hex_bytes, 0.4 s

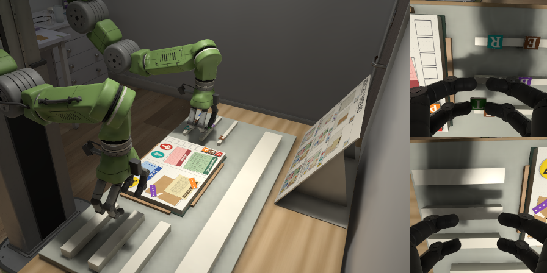R -160 553 584, 0 100 0, 43 0 90, 47, tips 18 -31 131, 18 32 131, -18 32 130, -18 -31 131. L 19 596 999, 0 100 1, 42 -1 91, 10, tips 19 16 129, 18 -10 128, -18 -16 130, -18 16 131. Base. Camera 657, 2 53 85, 100 -5 0

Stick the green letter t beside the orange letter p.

7FF7FB8028008008009FD8008008008008008008008008008008008007904B3845800800800EC2800800800800800800800800800800800800800800800
